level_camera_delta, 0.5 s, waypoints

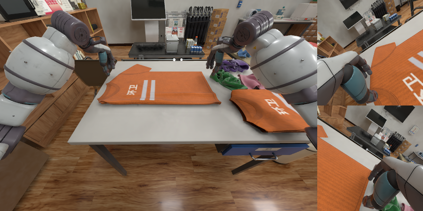R 312 296 587, 0 100 5, 0 -5 100, 53, tips 21 21 153, 30 95 155, 6 94 155. L -287 297 585, 0 100 4, -1 4 -100, 53, tips 21 -21 154, 30 -95 154, 6 -94 155. Base. Head 0 46. Camera 1217, 0 72 70, 100 0 0

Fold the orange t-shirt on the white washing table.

R498558594495500500501t500500500i500500499m500501500 L503558595495500500501t500501500i500500500m500500500 B500500500
